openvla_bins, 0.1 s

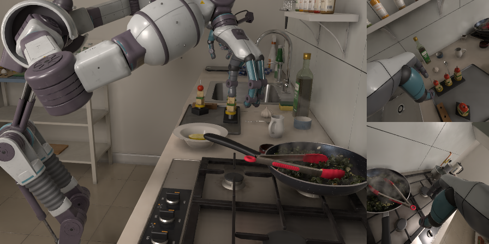R 147 -68 869, -3 95 30, 39 29 -88, 76, tips 21 10 153, 30 106 155, 5 106 155. L 172 -308 1609, -3 99 16, -97 -7 24, 27, tips 21 -26 153, 22 -91 154, 9 -55 93. Base. Camera 480, 0 -95 -32

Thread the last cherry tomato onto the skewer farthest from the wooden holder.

128 128 128 128 128 128 164 128 128 128 128 128 128 128 128 128 126 123 134 127 128 128 57 128 128 128 128 128 128 128 128 128 128 128 128
